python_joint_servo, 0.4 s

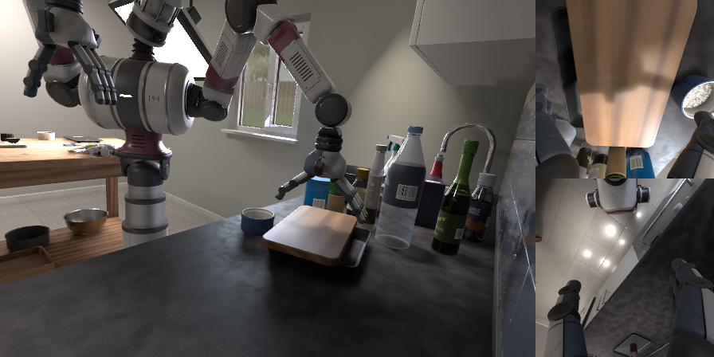R joints 152 -3 45 85 -20 -72 -41, 460 27 309, 0 0 -100, 0 100 0, 126, tips 0 -75 145, 23 74 147, 0 74 147, -23 74 147. L joints 138 17 -44 99 30 -43 -1, 405 564 94, -1 -1 -100, -42 -91 1, 126, tips 0 102 125, 23 -101 129, 0 -101 129, -23 -101 129. Torso joints 254. Camera 1044 422 304, -98 2 -22, 0 100 10
right.servo_j([2.652, -0.060, 0.792, 1.484, -0.341, -1.256, -0.722])
right.gripper.move(0.126)
right.move_thumb(0.000, -0.075, 0.145)
right.move_index(0.023, 0.074, 0.147)
right.move_middle(0.000, 0.074, 0.147)
right.move_ring(-0.023, 0.074, 0.147)
left.servo_j([2.406, 0.293, -0.768, 1.723, 0.515, -0.747, -0.015])
left.gripper.move(0.126)
left.move_thumb(0.000, 0.102, 0.125)
left.move_index(0.023, -0.101, 0.129)
left.move_middle(0.000, -0.101, 0.129)
left.move_ring(-0.023, -0.101, 0.129)
torso.move(0.254)

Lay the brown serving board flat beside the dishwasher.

right.servo_j([2.651, -0.061, 0.792, 1.482, -0.341, -1.256, -0.722])
left.servo_j([2.382, 0.313, -0.748, 1.722, 0.523, -0.716, -0.020])
left.move_thumb(0.000, 0.102, 0.124)
left.move_index(0.023, -0.103, 0.128)
left.move_middle(0.000, -0.103, 0.128)
left.move_ring(-0.023, -0.103, 0.128)
